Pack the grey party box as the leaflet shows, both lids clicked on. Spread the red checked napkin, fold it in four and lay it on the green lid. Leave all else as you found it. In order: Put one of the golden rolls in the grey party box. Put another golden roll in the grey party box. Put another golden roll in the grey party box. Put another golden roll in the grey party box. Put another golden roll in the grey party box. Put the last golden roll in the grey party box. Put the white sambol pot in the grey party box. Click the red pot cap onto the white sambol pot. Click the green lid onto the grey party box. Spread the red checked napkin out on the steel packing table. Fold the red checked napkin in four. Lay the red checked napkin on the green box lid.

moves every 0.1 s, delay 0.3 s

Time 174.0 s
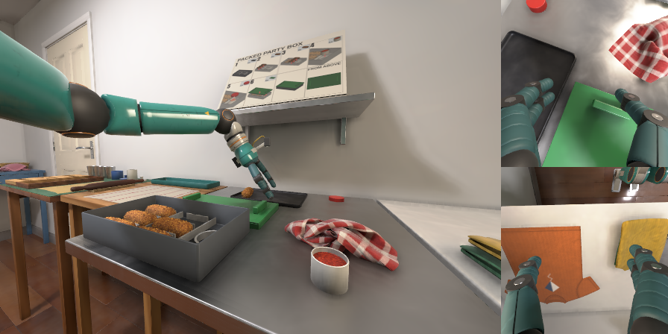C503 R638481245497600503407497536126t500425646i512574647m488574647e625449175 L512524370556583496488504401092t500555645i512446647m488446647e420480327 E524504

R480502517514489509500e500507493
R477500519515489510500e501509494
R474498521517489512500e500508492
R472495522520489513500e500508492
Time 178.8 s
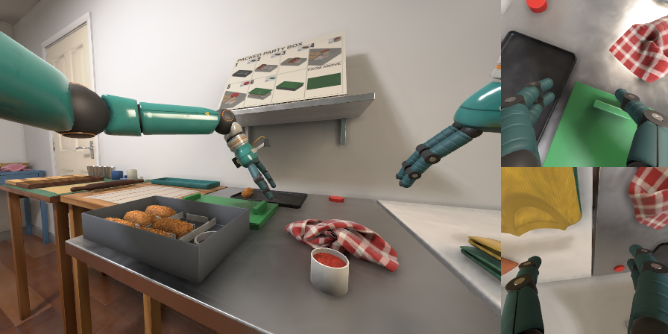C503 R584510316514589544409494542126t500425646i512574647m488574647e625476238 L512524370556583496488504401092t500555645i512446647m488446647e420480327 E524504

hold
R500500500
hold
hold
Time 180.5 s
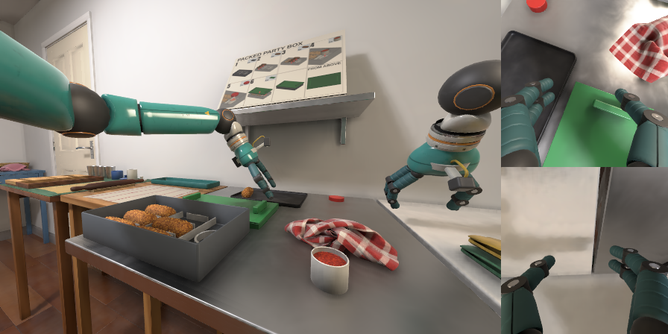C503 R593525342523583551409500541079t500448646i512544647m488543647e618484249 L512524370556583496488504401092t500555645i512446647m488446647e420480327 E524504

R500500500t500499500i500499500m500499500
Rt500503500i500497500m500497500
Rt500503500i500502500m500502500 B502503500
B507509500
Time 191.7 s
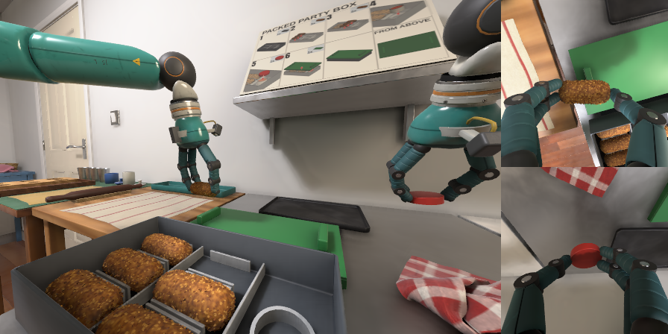C504 R579513318518590540409500541038t500473645i512529646m488526647e622476246 L475515341514598514576498435070t500545646i512459647m488457647e396459307 E524504

hold
L499500499499499501500
hold
Rt500515496
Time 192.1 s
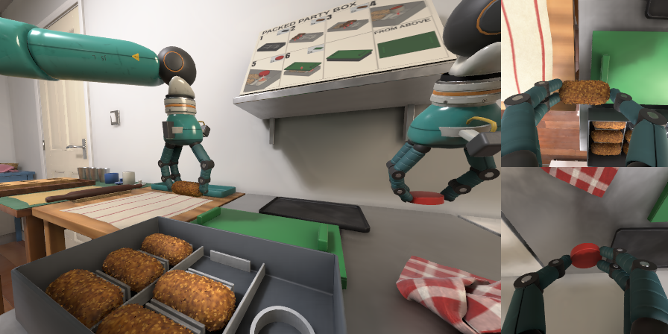C504 R579513318518590540409500541038t500473645i512529646m488526647e622476246 L468514339502599512590503456069t500544645i512460647m488457647e396458307 E524504

hold
Lt500494500i500505499m500506500 B498497500
B494491500
B490484500
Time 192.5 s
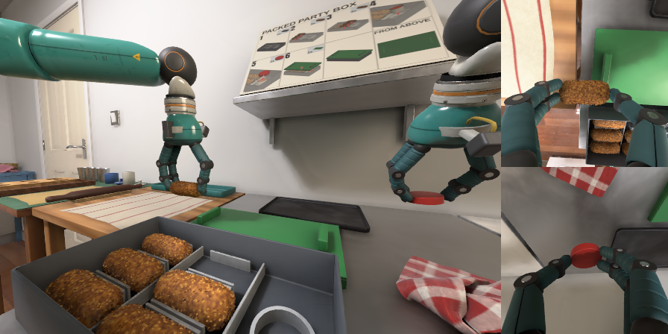C504 R579513318518590540409500541038t500473645i512529646m488526647e622476246 L468514338501599511590503457068t500544645i512460647m488457647e396458308 E524504

B486478500
B482474500
B480470500
B478467500
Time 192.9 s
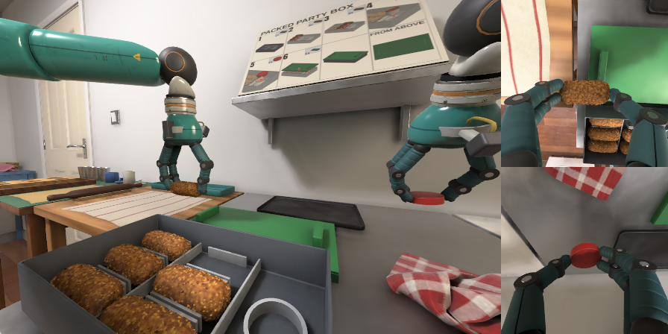C504 R578514320518590540409500541038t500473645i512529646m488526647e622477248 L467515340501599511590503457068t500544645i512461647m488458647e395459309 E524504

B477465500
B477465500
B477466500
B478467500
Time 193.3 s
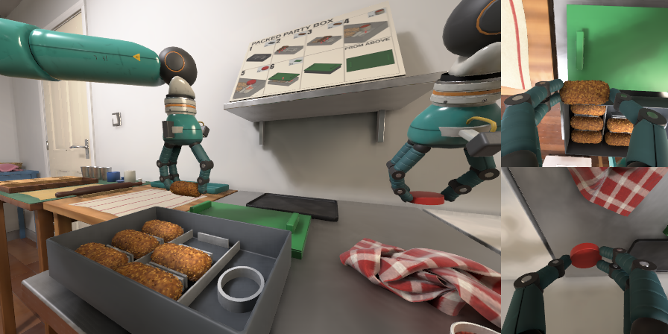C503 R582512320518590540409500541038t500473645i512529646m488526647e626475247 L471513340501599511590503457067t500544645i512461646m488458647e400457310 E524504

B481470500
B484475500
B487481500
B491486500
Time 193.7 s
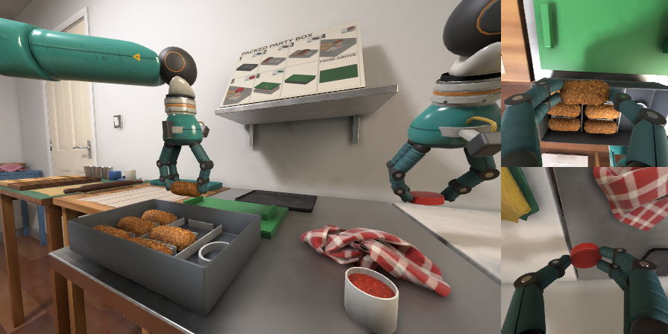C504 R578515320518590540409500540038t500473645i512529646m488526647e622478248 L467516340501599511590503457067t500544645i512461646m488458647e396460309 E524504

B495492500
hold
hold
hold
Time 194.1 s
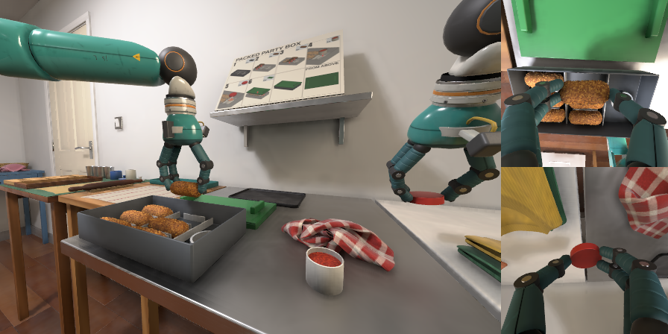C505 R576516319518590540409500541038t500473645i512529646m488526647e619480247 L465517339501599511590504457067t500544645i512461646m488458647e393461309 E524504

hold
hold
hold
hold
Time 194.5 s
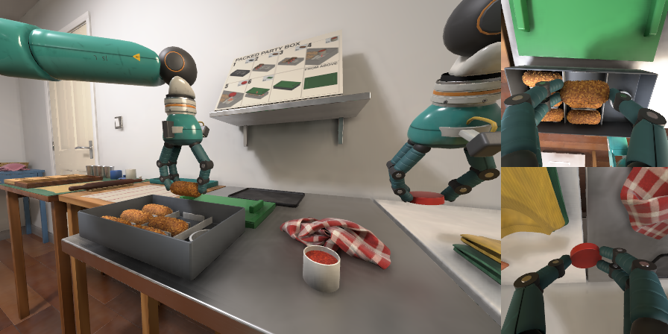C504 R575514322518590540408500540038t500473645i512529646m488526647e620477250 L464515341501599511591503458067t500544645i512461646m488458647e393459310 E524504

L499506500
L498513500
L497520500500499500500
L497522500
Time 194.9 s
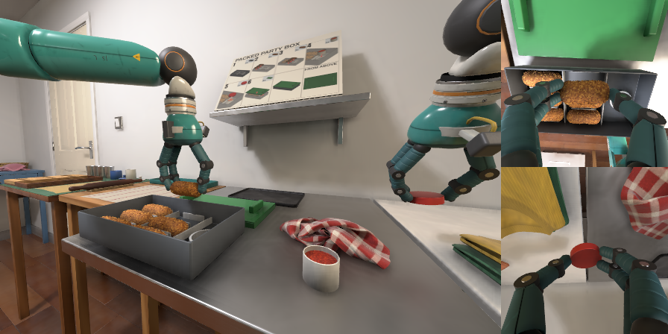C504 R575514322518590540408500540038t500473645i512529646m488526647e619477250 L464515341501599511591503458067t500544645i512461646m488458647e393459310 E524504

L498520500
L500516500
L501512500
L500509500
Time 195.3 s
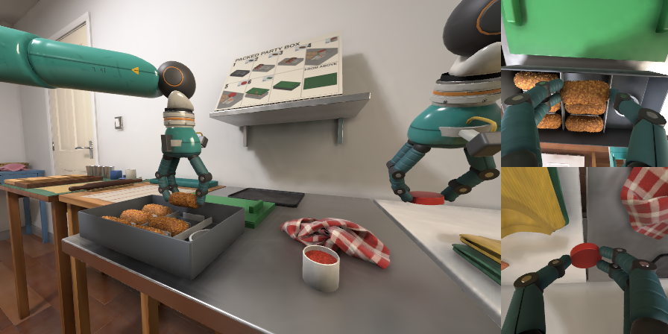C504 R575514322518590540408500540038t500473645i512529646m488526647e619477250 L463523341501599511591503459067t500543645i512461646m488458647e392461310 E524504

L499505500
L500502500
hold
hold
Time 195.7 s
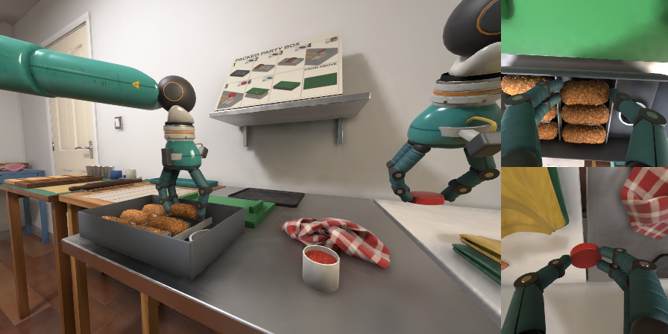C504 R575514322518590540408500540038t500473645i512529646m488526647e619477250 L463529341501599511591503459066t500543645i512461646m488458647e392463310 E524504

Lt500496500i500502500m500504500
L501499500t500499500i500501500m500501500
L502499499t500501500i500499500m500499500
L502500499t500502500i500498500m500498500
Lt500503500i500496500m500496500
Lt500505500i500495500m500495500
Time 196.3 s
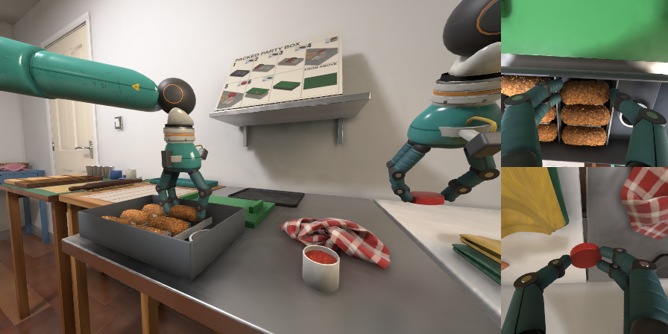C504 R575514322518590540408500540038t500473645i512529646m488526647e619477250 L463529341501599511591503459067t500544645i512461646m488458647e392463310 E524504

Lt500508500i500488500m500491500
L500498500m500493500
L500491500t500504500
L501483500
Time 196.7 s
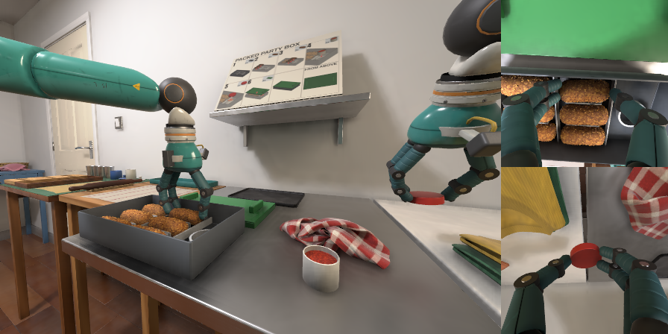C504 R575514322518590540408500540038t500473645i512529646m488526647e619477250 L464529341501599511591503459073t500547646i512458646m488455647e392464311 E524504

L504474497500503500500
Ri500483495 L508470493499507501500
L516477488499514501500
L524488483498520501500
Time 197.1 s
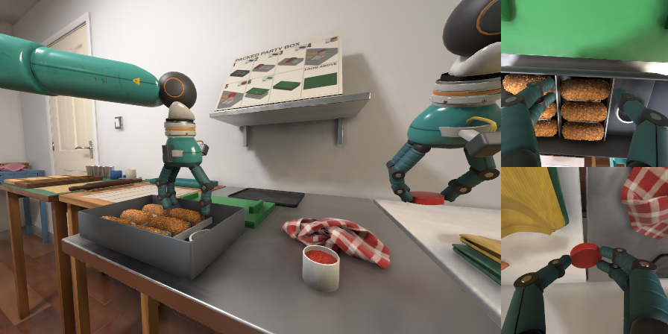C504 R575514322518590540408500540038t500473645i512529646m488526647e619477250 L464525341501599511591503459087t500553646i512448646m488448647e392462310 E524504

L531495478497525502500e522505516
L534497475497528502500
L535497474497530502500
L535498474497530502500
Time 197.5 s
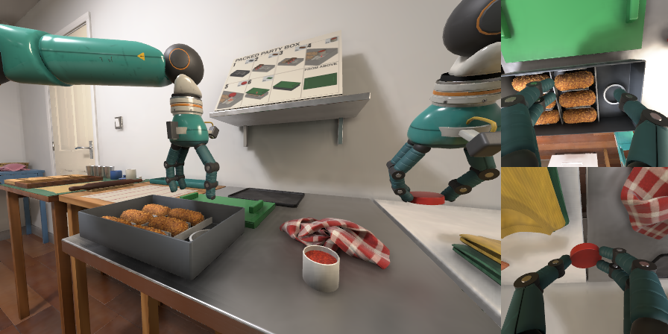C504 R575514322518590540408500540038t500472645i512529646m488526647e619477250 L470516336502600509581504442088t500553646i512448646m488448647e396462314 E524504

L536498475497529501500
L536498475497529501500
L537499474498529501500e543505515
L538501473498529501500e547504512
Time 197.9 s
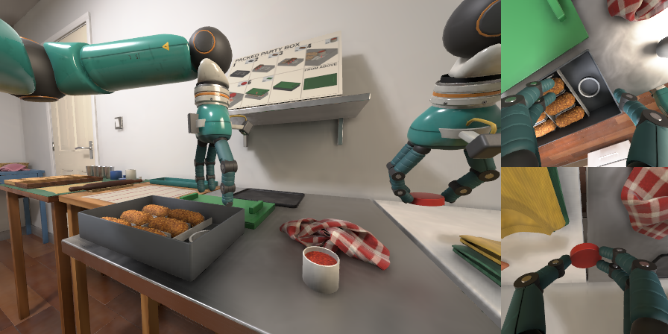C504 R575515322518590540408500540038t500472645i512529646m488526647e619478250 L485515325502600504549503413088t500553646i512448646m488448647e410465322 E524504

L540503473499530501500e549506510
L540504474499529500500e551506506
L537507476499526500500
L533506480500522500500
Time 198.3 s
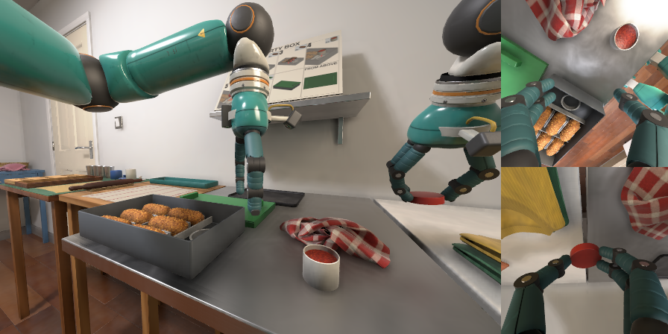C504 R575514322518590540408500540038t500472645i512529646m488526647e619477250 L501514314501600501508500400088t500553646i512448646m488448647e428468329 E524504

L525505484500517500500
L517503489500511499500
L508501495500505499500
hold
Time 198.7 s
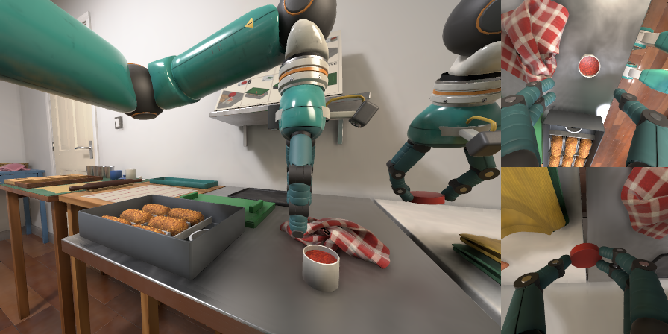C504 R575514322518590540408500540038t500472645i512529646m488526647e619477250 L517516304500600500469500405088t500553646i512448646m488448647e449470331 E524504

hold
hold
hold
L500508500t500490500i500509500m500508500
L500517501t500487500i500512500m500511500
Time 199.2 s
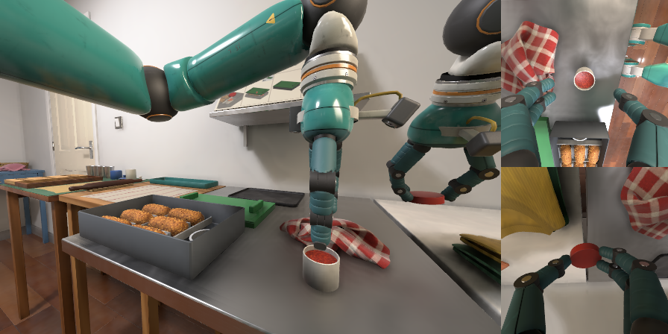C504 R575514322518590540408500540038t500472645i512529646m488526647e619477250 L522517301500600500459500409088t500553646i512448646m488448647e454471331 E524504

L499523501t500488500i500512500m500511500
L499525500i500505500m500504500
L500522500t500497500i500505500m500505500
L500517500t500497500m500505500
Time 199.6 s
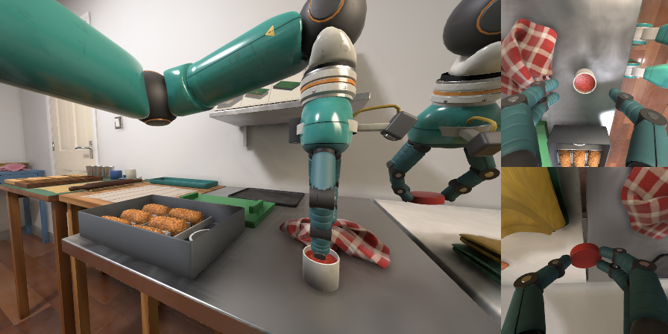C504 R575514322518590540408500540038t500472645i512529646m488526647e619477250 L522522301500600500459500409071t500544646i512456646m488456647e454473331 E524504

L500510500t500502500i500506500m500507500
Lt500499500i500502500m500503500
Lt500499500
Lm500499500
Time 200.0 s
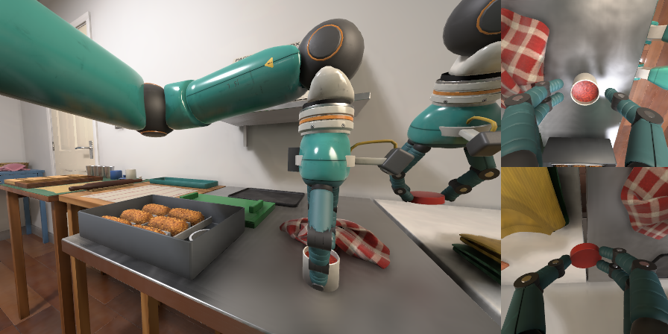C504 R575514322518590540408500540038t500472645i512529646m488526647e619477250 L521530301500600500459500409060t500539646i512462646m488461647e453479330 E524504

Lt500496500i500504500m500505500
Lt500495500i500505500
Lt500495500m500505500
Lt500495500i500505500m500506500
Lt500495500i500505500m500506500
Lt500495500i500505500m500506500
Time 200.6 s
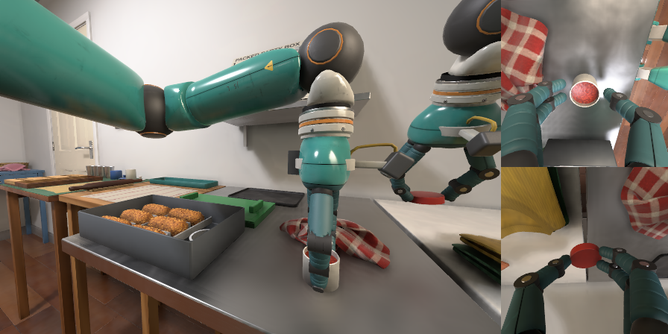C504 R575514322518590540408500540038t500472645i512529646m488526647e619477250 L521531301500600500459500409053t500536646i512466647m488466647e453479330 E524504

Lt500494500i500505500m500506500
Lt500494500i500505500m500506500
Lt500499500i500505500m500502500
Lt500498499i500501500m500502499
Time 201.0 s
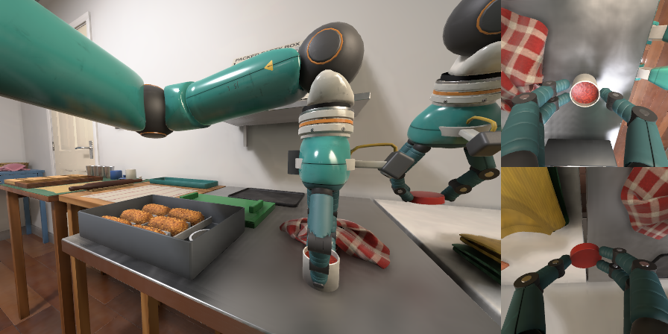C504 R575514322518590540408500540038t500472645i512529646m488526647e619477250 L521531301500600500459500409042t500531646i512471647m488473647e453479330 E524504

Lt500494498i500503499m500505498
Lt500490497i500505498m500507498
Lt500489497i500506498m500507498
Lm500507498
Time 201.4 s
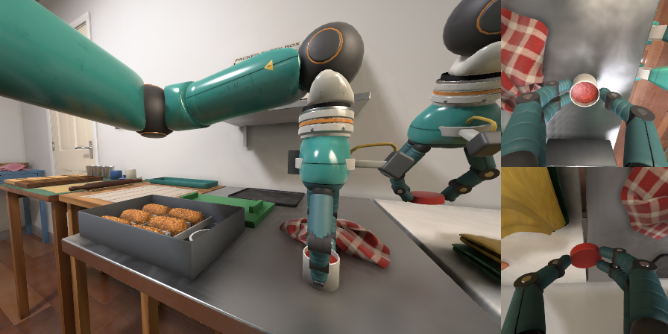C504 R575514322518590540408500540038t500472645i512529646m488526647e619477250 L521531301500600500459500409037t500529646i512474647m488475647e453479330 E524504

Lt500491498
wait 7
L499498500
L497490501
L494480503
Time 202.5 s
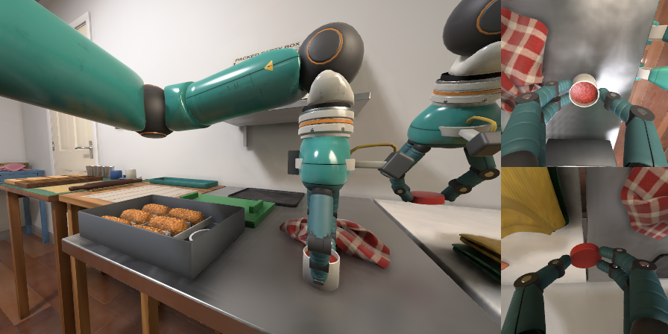C504 R575514322518590540408500540038t500472645i512529646m488526647e619477250 L521531301500600500459500409035t500527645i512474646m488475647e453479330 E524504

L487469506
L478463510
L466469517
L456482521e449485497
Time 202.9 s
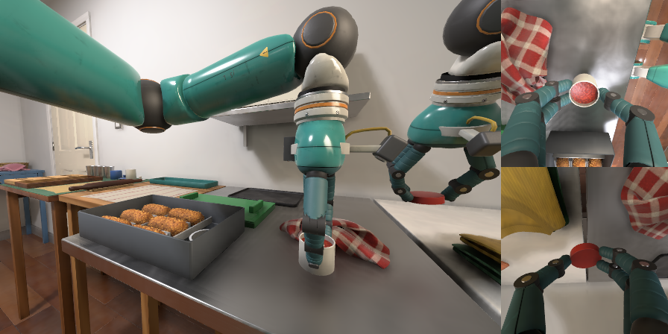C504 R575514322518590540408500540038t500472645i512529646m488526647e619477250 L520525302500600500459500409035t500527645i512474646m488475647e451477331 E524504

L450493524
L450499524
L451502524
L455503522
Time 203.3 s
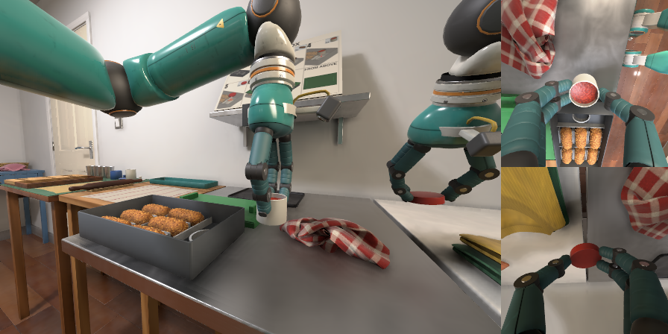C504 R575514322517590540408500540038t500472645i512529646m488526647e619477250 L504514309501600500459500409035t500527645i512474646m488476647e436469330 E524504

L464505517
L476507510
L489505505
L497502502
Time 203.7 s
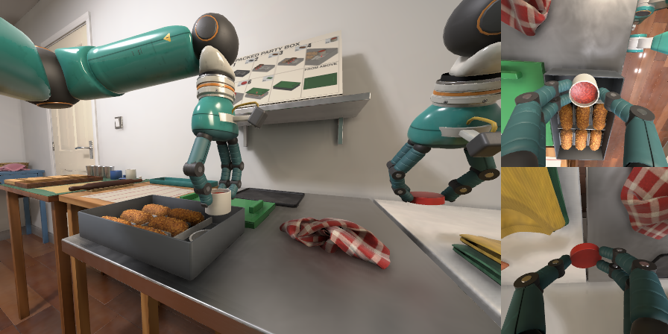C504 R575514322517590540408500540038t500472645i512529646m488526647e620477250 L484515319501600500460500409035t500527645i512474646m488475647e411467323 E524504

hold
hold
L500506501
L500512501
L500517501
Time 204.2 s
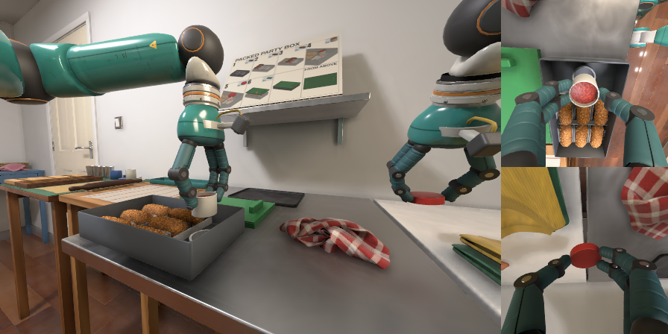C504 R575515322518590540408500540038t500472645i512529646m488526647e619477250 L479517321500600500459500409035t500527645i512474646m488475647e405466320 E524504

L500519500
L500516500e500504500
L500512500e500502500
L500508500
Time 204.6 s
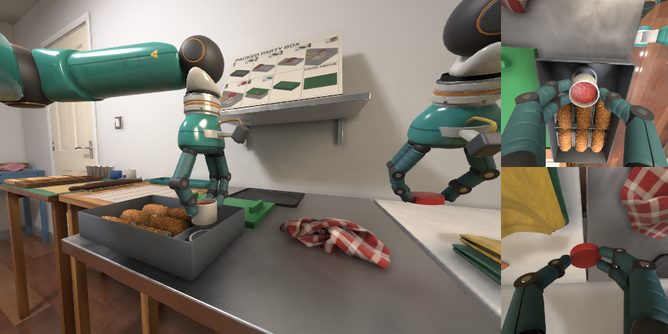C504 R575514322518590540408500540038t500472645i512529646m488526647e619477250 L479521321500600500459500409035t500527645i512474646m488475647e404468320 E524504

L500507500
L500505500
hold
L500500500
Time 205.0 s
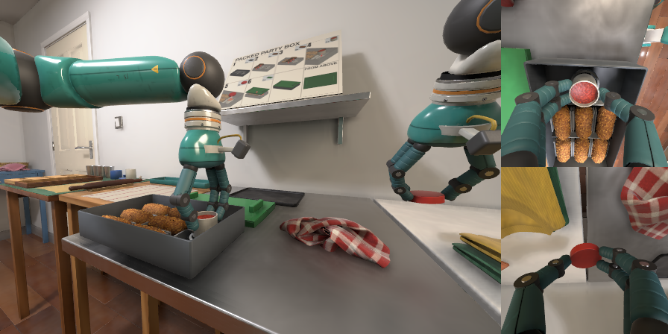C504 R575514322518590540408500540038t500472645i512529646m488526647e619477251 L479526322500600500459500409035t500527645i512474646m488475647e404470320 E524504

hold
hold
L500502500
L500505500
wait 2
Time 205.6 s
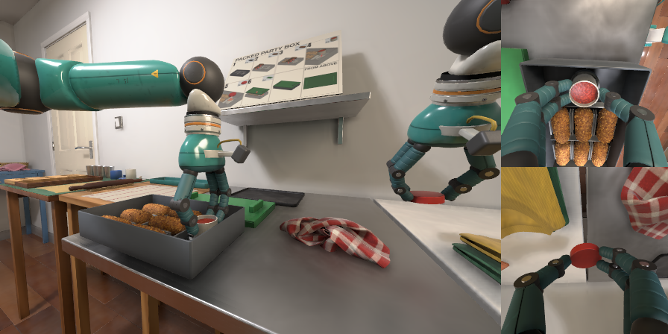C504 R575514322518590540408500540038t500472645i512529646m488526647e619477251 L479528321500600500459500409035t500527645i512474646m488476647e404470320 E524504

hold
Lt500495499i500503499m500504499
Lt500499500i500501500m500501500
Lt500502500i500498500m500498500
Lt500503500i500497500m500497500
Lt500504500i500496500m500496500
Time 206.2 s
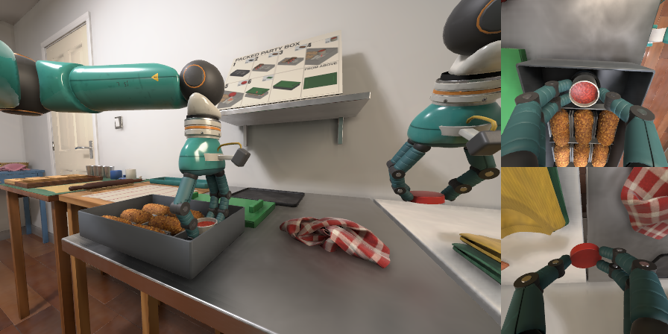C504 R575514322518590540408500540038t500472645i512529646m488526647e619477251 L479529321500600500459500409036t500527645i512474646m488475647e404471320 E524504

Lt500507500i500492500m500491500
Lm500491500
Lt500505500
Li500497500
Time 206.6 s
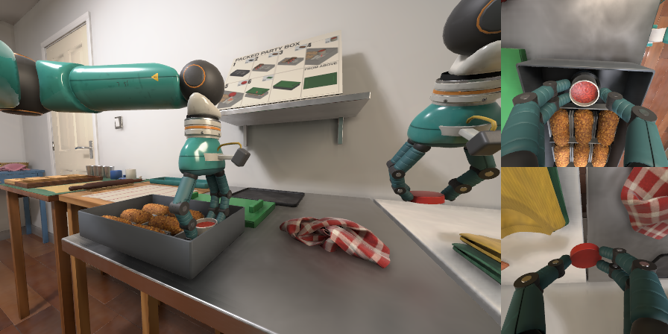C504 R575514322518590540408500540038t500472645i512529646m488526647e619477251 L479529321500600500459500409043t500531646i512471646m488472647e404471320 E524504

hold
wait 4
L500496500
L500487500
R497500500500498500500 L499475501
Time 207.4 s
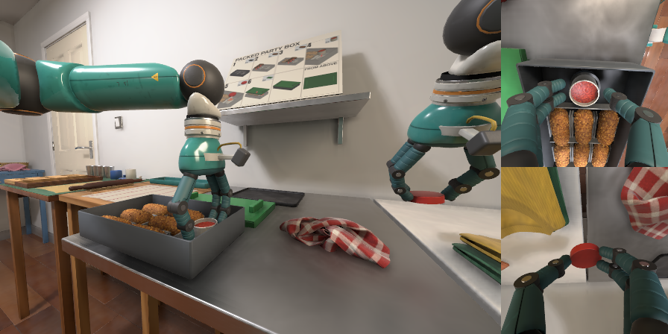C504 R575514322518590540408500540038t500472645i512529646m488526647e619477251 L479529321500600500459500409056t500537646i512464646m488464647e404471320 E524504

R490500499500494500500 L498465503500498500500
R481499499499488501500 L495466509500492499500
R473498499499482501500 L491476517500485498500
R468498498499479501500 L488487523501479497500
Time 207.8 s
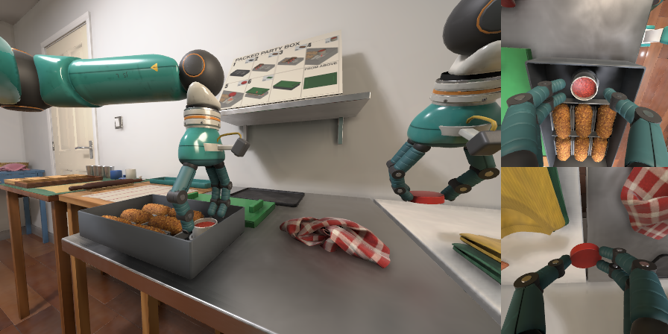C504 R575514322517590541408500539038t500472645i512529646m488526647e619477251 L479523322500600500459500409056t500537646i512464646m488464647e404469320 E524504

R465499498499478502500 L485495528502475496500
R465499499499477502500 L484498530502473496500
R464499499499477501500 L483499530501473497500e487492489
R464498499499477501500 L484499530501473497500
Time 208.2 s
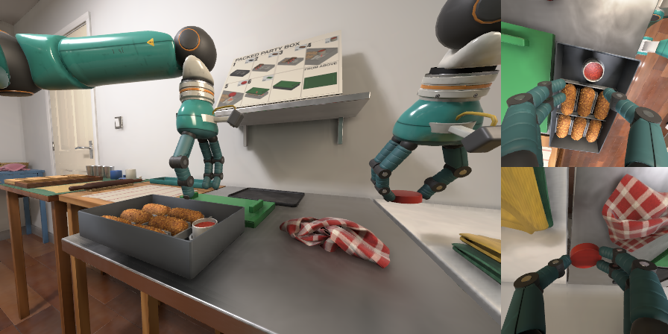C504 R564514322506590542401499516038t500472645i512529646m488526647e618478253 L476513328503600501479502402056t500537646i512464646m488464647e400463317 E524504

R465498499499477502500 L484498531502472496500
R465499499499477502500 L483499530502472496500
R465499498499477502500 L484499530502473496500
R464499499499477502500 L484499530502473497500
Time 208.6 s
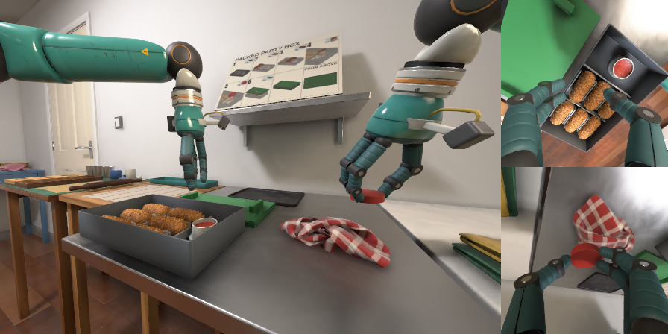C504 R548513321491591540402498482038t500472645i512529646m488526647e614479258 L469512341507600505519503402056t500537646i512464646m488464647e395461312 E524504

R464499499499477501500 L484499530502473497500
R464499499499477501500 L484499531502473496500
R464498499499477502500 L483499533502473496500
R462499500499477502500 L482501536502475497500
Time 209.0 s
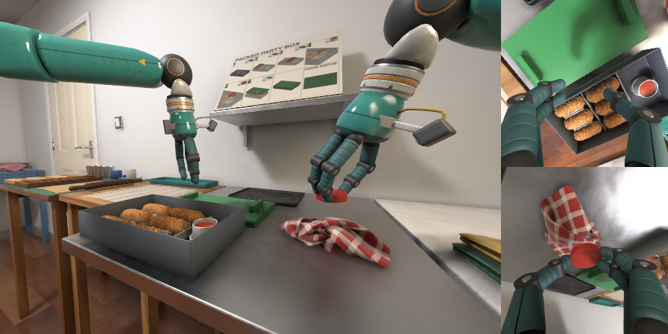C504 R533513320475591533414495450038t500472645i512529646m488526647e608480263 L462511354510599511557503418056t500537646i512464646m488464647e392460310 E524504

R459500500499477501500e471498519 L482505539501479498500
R454503501500479501500e466498520 L484507536501486498500
R449505503500482501500 L488506527501494499500
R448507504500487501500 L493504516501498500500
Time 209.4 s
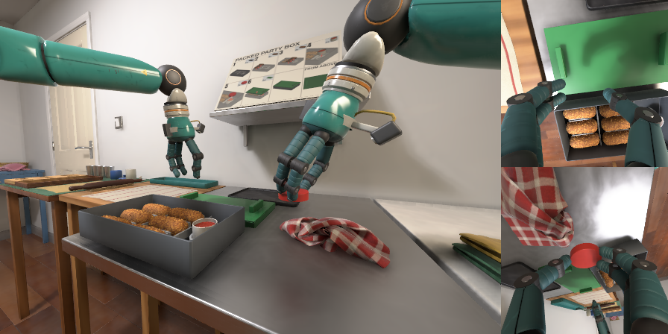C504 R516512319464591521436492424038t500472645i512529646m488526647e598481271 L454511369510598517584501446056t500537646i512464646m488464647e392461310 E524504

R450507505500494501500
R458508505500498501500 L500500501
R469507504
R482504503i500484495m500487495
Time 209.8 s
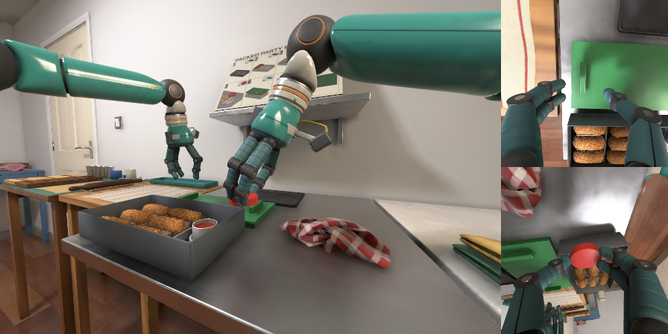C504 R495514320459591510459491409038t500472645i512529646m488526647e581481279 L449514381509598518591499458056t500537646i512464646m488464647e395464313 E524504

R493501502
hold
hold
R500500499
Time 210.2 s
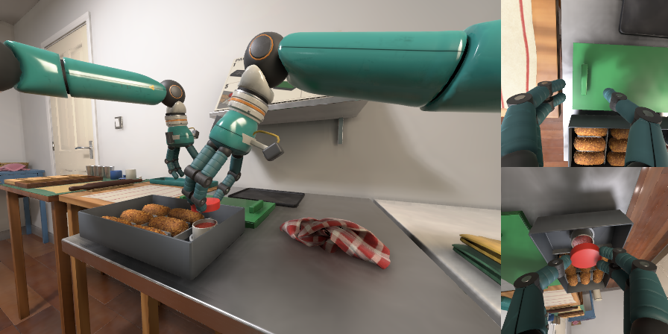C504 R481517322458591509460491409038t500472645i512529646m488526647e569482283 L449514381509598519591500458056t500537646i512464646m488464647e395464313 E524504

R500504500500500499500
R501510500499500498500
R501514500
R501515501
